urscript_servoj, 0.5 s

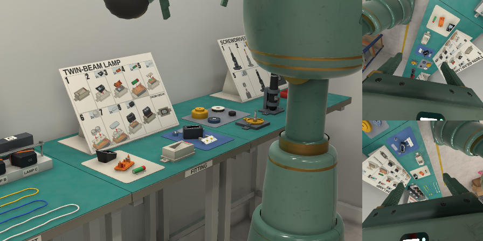R joints 30 41 -27 122 115 -128 18, 369 -189 474, 7 35 -93, -99 17 -1, 100. L joints 31 42 -28 123 115 -126 17, 369 191 475, 7 -35 -93, 98 18 1, 100. Torso joints 651. Base. Camera -591 1109 605, 64 -70 -31, -74 -68 0
servoj([0.5290, 0.7154, -0.4724, 2.1352, 2.0075, -2.2327, 0.3056]) # right
rq_move(23) # right
servoj([0.5393, 0.7393, -0.4902, 2.1398, 1.9992, -2.1959, 0.3002]) # left
rq_move(23) # left
set_torso([0.651])
set_base([0.000, 0.000, 0.0000])

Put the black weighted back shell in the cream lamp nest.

servoj([0.5888, 0.7902, -0.5614, 2.1382, 1.9813, -2.1021, 0.2591]) # right
servoj([0.6004, 0.8057, -0.5774, 2.1421, 1.9775, -2.0795, 0.2628]) # left
set_torso([0.636])
set_base([0.000, 0.000, 0.0003])
